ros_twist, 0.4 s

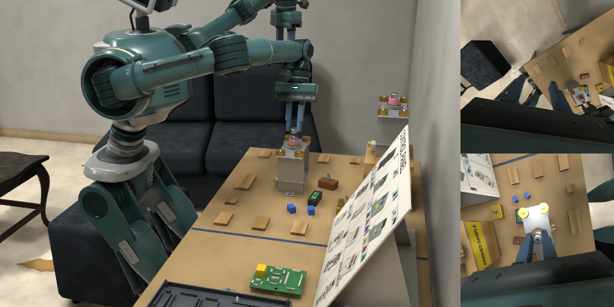R 463 -11 183, 0 -33 -94, -100 0 0, 18. L 378 290 340, -1 1 -100, 70 -71 -1, 49. Base. Camera 700 -1367 649, -28 89 -37, 96 29 -3

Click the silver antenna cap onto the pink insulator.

right_twist: {linear: {x: 0.001, y: -0.001, z: -0.020}, angular: {x: 0.00, y: 0.00, z: 0.00}}
right_gripper: {position: 0.000}
left_twist: {linear: {x: 0.000, y: 0.000, z: 0.000}, angular: {x: 0.00, y: 0.00, z: 0.00}}
left_gripper: {position: 0.049}
cmd_vel: {linear: {x: 0.000, y: 0.000}, angular: {z: 0.000}}
